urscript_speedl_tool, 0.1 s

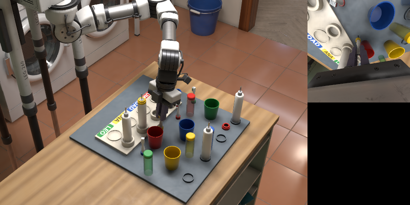R 19 1043 1120, -11 99 -10, 68 0 -73, 10. Base. Camera 1151, 0 66 75, 100 1 0

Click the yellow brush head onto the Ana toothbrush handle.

speedl(in_tool([-0.038, -0.023, -0.152, 0.07, 0.00, 0.53]), a=5)
rq_move(255)
set_base([0.000, 0.000, 0.00])
